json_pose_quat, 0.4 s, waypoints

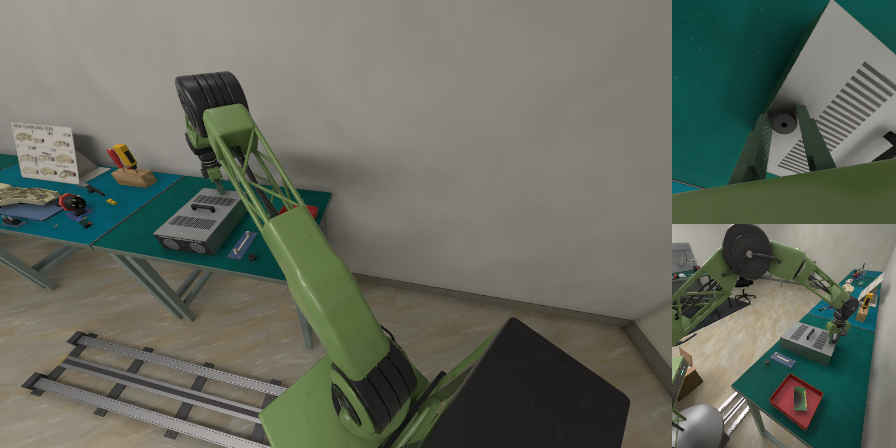R 1034 2 90, 0 0 -100, -100 8 0, 33. Camera 5 142 693, 57 -47 -67, -63 -78 0
{"arm": {"position": [1.034, 0.002, 0.090], "rotation": [0.001, -0.677, 0.736, 0.000], "gripper": 0.033}}

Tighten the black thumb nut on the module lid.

{"arm": {"rotation": [0.001, -0.881, 0.472, 0.000]}}
